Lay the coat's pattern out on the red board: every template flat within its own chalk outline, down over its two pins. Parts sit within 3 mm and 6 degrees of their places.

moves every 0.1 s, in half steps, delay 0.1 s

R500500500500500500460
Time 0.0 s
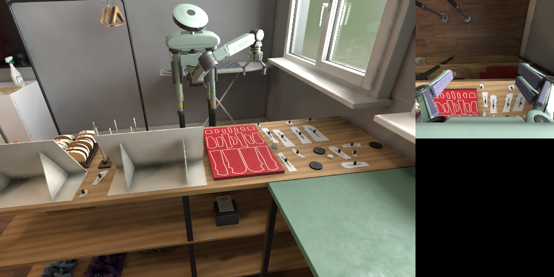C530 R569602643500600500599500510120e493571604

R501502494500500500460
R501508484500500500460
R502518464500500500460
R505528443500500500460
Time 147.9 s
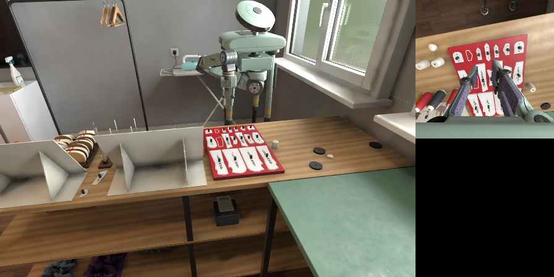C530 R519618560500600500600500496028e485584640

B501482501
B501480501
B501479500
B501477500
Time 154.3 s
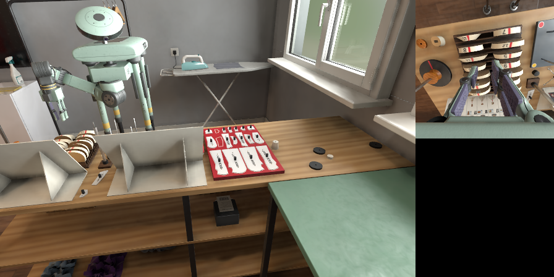C530 R298618525500600500600500499028e262584604

hold
R508502490
R520506476
R538510457503500501500
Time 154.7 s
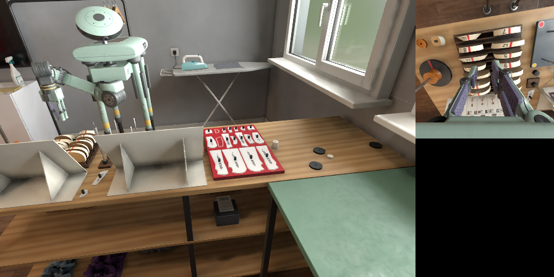C530 R298618525500600500600500499028e262584603

R555514438
R567516425504500499500
R569518421e509500382
R573518416504500499500e515506373
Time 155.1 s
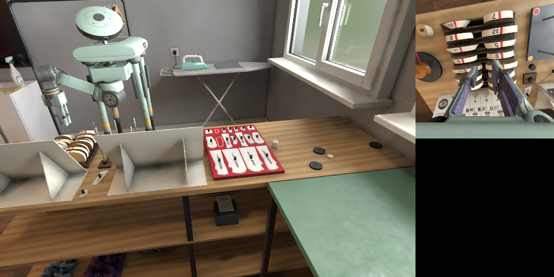C530 R308621513500600503600500499028e263580587

R571520417504500499500e526500383
R573518416504502499500e539488388
R573516418506502498500e546492393
R573514416506500498500e553496393
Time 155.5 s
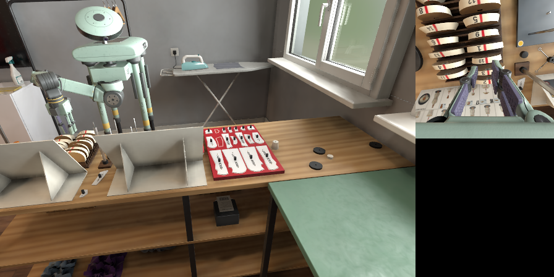C530 R323625496500600507600500498028e268579562

R573514416506500498500e558500397
R574514417504500499500
R576512416504500499500
R574512417504500499500
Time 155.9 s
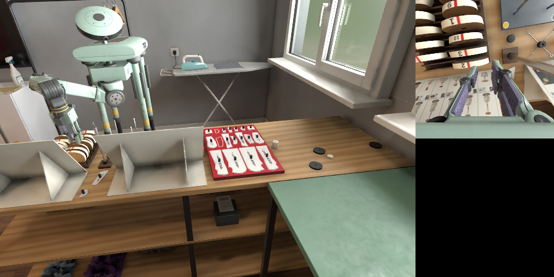C530 R339628479501599513600499498028e281579540

R574512420
R572520431502502499500
R568528443502502499500
R555534457
